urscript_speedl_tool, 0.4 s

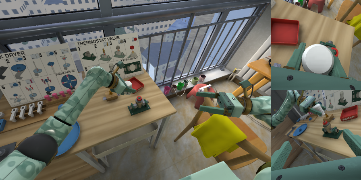R 275 389 296, -94 17 29, 33 34 88, 110. L -25 451 429, 61 70 37, 52 1 -86, 43. Camera 595, 0 74 67, 100 0 0

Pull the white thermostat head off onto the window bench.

speedl(in_tool([0.000, 0.000, 0.000, 0.00, 0.00, 0.00]), a=5) # right
rq_move(0) # right
speedl(in_tool([-0.195, -0.085, -0.115, 0.21, 0.00, -0.21]), a=5) # left
rq_move(177) # left
